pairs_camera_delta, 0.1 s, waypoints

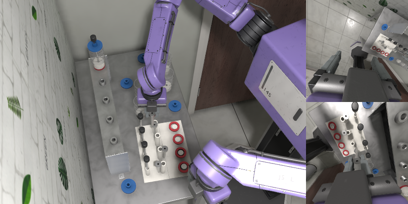R -3 37 1208, 1 54 84, -100 1 0, 23. L 126 230 843, 0 53 85, -44 -76 48, 94. Base. Camera 2020, 0 -53 -85

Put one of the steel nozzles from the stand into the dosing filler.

R: position x=-63 y=-69 z=-14 rotation rx=+0.7 ry=-0.3 rz=-0.4 grip=-5 | L: position x=-1 y=-1 z=+1 | base forward=+0 left=+0 turn_left=+0.0
